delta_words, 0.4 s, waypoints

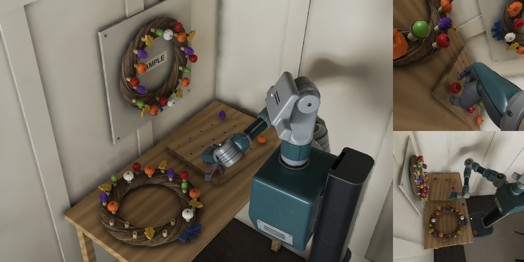R 77 1255 1346, 26 91 33, -75 -2 66, 32, tips 15 15 125, 15 79 125, 6 44 75, -10 41 66, -21 39 60. Base. Camera 1317, 0 62 78, 100 0 0

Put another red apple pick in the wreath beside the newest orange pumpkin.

R right 1 down 1 away 1 tipaway 0 close 6t500507500i500494500m500500500r500500499l500500500 B500500500
